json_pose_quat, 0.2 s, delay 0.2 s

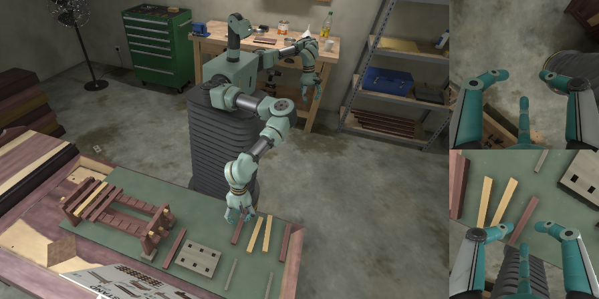R 385 -547 129, 10 -4 -99, -99 -14 -10, 43, tips 0 -29 147, 25 14 146, -26 15 146. L 386 240 273, 26 -5 -97, -14 -99 2, 59, tips 0 37 146, 33 -19 147, -33 -19 147. Base. Camera 600 -1051 969, -37 64 -67, 85 52 3
{"right": {"position": [0.385, -0.547, 0.129], "rotation": [0.020, -0.753, 0.655, -0.052], "gripper": 0.043, "thumb": [0.000, -0.029, 0.147], "index": [0.025, 0.014, 0.146], "middle": [-0.026, 0.015, 0.146]}, "left": {"position": [0.386, 0.240, 0.273], "rotation": [0.018, 0.989, -0.069, 0.130], "gripper": 0.059, "thumb": [0.000, 0.037, 0.146], "index": [0.033, -0.019, 0.147], "middle": [-0.033, -0.019, 0.147]}, "base": [0.000, 0.000, 0.000]}

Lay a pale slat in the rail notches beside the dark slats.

{"right": {"position": [0.446, -0.527, 0.073], "rotation": [0.038, -0.750, 0.659, -0.038]}, "left": {"position": [0.386, 0.239, 0.273], "rotation": [0.017, 0.989, -0.069, 0.131], "gripper": 0.060, "thumb": [0.000, 0.038, 0.146]}}
